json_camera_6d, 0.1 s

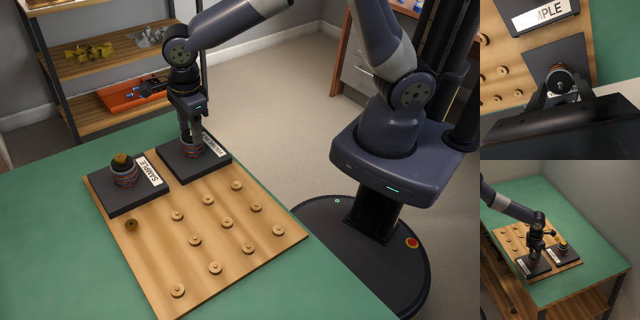R -120 -65 899, 0 74 68, -57 -56 61, 55. Base. Camera 656, 1 -74 -68
{"arm": {"position": [-0.120, -0.065, 0.899], "rotation": [-0.825, 0.384, -0.416, -0.566, -0.556, 0.609], "gripper": 0.055}, "base": [0.000, 0.000, 0.000]}

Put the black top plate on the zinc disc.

{"arm": {"position": [-0.120, -0.065, 0.899], "rotation": [-0.825, 0.383, -0.416, -0.566, -0.556, 0.609], "gripper": 0.063}, "base": [0.000, 0.000, 0.000]}
